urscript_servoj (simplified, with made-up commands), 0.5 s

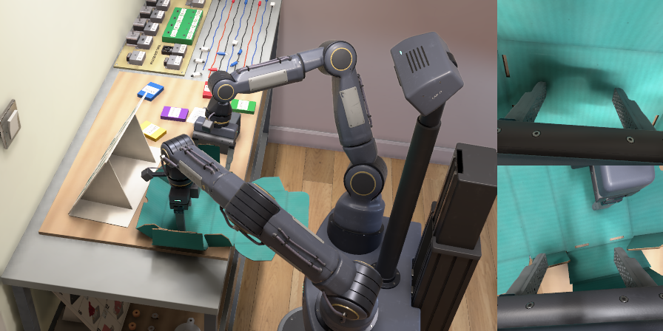R joints 7 24 30 86 -17 72 -64, 484 -117 113, 6 28 -96, 100 -2 5, 85. L joints -13 50 25 69 -34 81 -131, 523 8 27, -6 0 -100, 10 -99 0, 85. Torso joints 358. Base. Camera 178 1215 1330, 11 -74 -67, -98 -20 6
right: servoj([0.1242, 0.4195, 0.5166, 1.5051, -0.3050, 1.2500, -1.1227])
right: rq_move(58)
left: servoj([-0.2292, 0.8754, 0.4336, 1.1982, -0.5962, 1.4114, -2.2884])
left: rq_move(58)
set_torso([0.358])
set_base([0.000, 0.000, 0.0000])

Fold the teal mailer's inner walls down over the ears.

right: servoj([0.1588, 0.3272, 0.5247, 1.6171, -0.2943, 1.1641, -1.1368])
right: rq_move(1)
left: servoj([-0.2115, 0.8832, 0.4482, 1.2399, -0.6078, 1.3816, -2.3588])
set_base([0.000, 0.000, 0.0003])
